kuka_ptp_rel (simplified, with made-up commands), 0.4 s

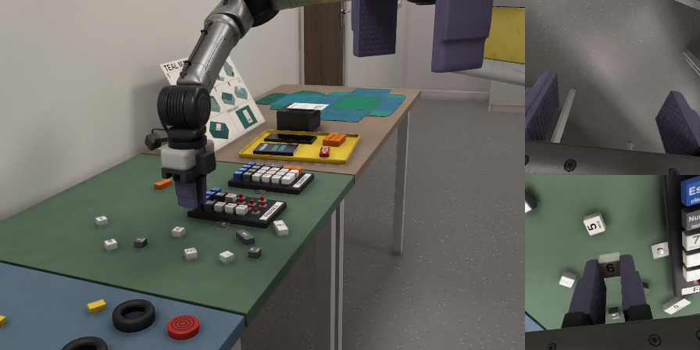R joints 84 61 -118 105 77 -59 -79, 451 -363 834, 0 0 -100, -79 -61 0, 17. L joints 102 51 -85 125 105 -97 76, 402 200 1155, 0 0 -100, 0 -100 0, 94. Torso joints 361. Camera 677 563 1207, -35 -88 -33, -92 38 -4

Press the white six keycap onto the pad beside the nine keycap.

R: PTP_REL {A1 -2.52, A2 13.23, A3 -2.77, A4 10.44, A5 -8.98, A6 2.02, A7 -4.77}
R: GRIP(10.3)
L: PTP_REL {A1 -0.36, A2 0.06, A3 -0.22, A4 0.12, A5 -0.50, A6 0.28, A7 -0.03}
SET_torso({t1 3.8})
